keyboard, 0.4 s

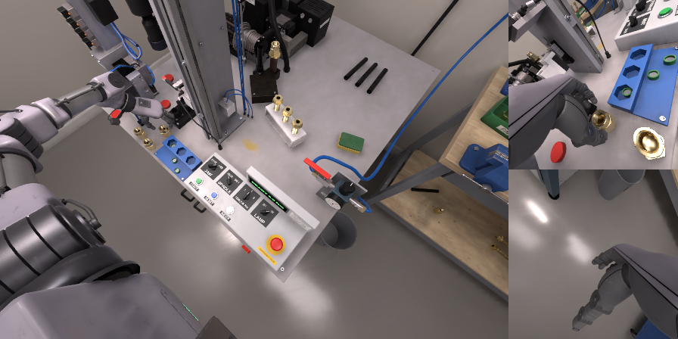R 220 1047 -437, -28 71 -64, 51 68 53, 96, tips 15 -12 123, 26 106 124, 5 106 125, -16 106 122, -40 102 103. L -379 726 484, 0 100 0, -98 0 -19, 54, tips 15 -12 124, 24 -81 125, 5 -81 125, -11 -40 66, -27 -38 60. Base. Head 40 68. Camera 1635, 0 93 37, 100 0 0

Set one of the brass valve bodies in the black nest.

L> a1 f14 s2 e1 j1 x15 thumb 0 -6 0 index 0 7 0 middle 0 7 0
